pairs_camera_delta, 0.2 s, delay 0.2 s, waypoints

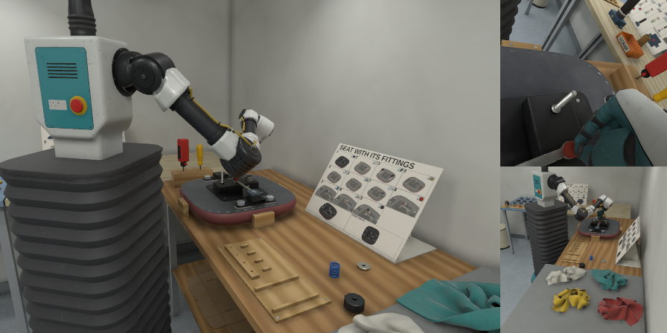R -58 31 1284, -1 96 26, -95 -9 30, 0, tips 13 46 122, 17 54 125, 6 45 63, -10 43 56, -22 41 51. Base. Camera 473, 2 -97 -26

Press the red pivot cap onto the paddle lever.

position x=+1 y=-17 z=-4 rotation rx=-0.3 ry=+0.0 rz=+0.3 thumb thumb_x=+5 thumb_y=+29 thumb_z=-16 index index_x=+6 index_y=-30 index_z=-17 middle middle_x=+0 middle_y=+0 middle_z=+0 ring ring_x=+0 ring_y=-1 ring_z=+0 little little_x=+0 little_y=+0 little_z=+0 | base forward=+0 left=+0 turn_left=+0.0
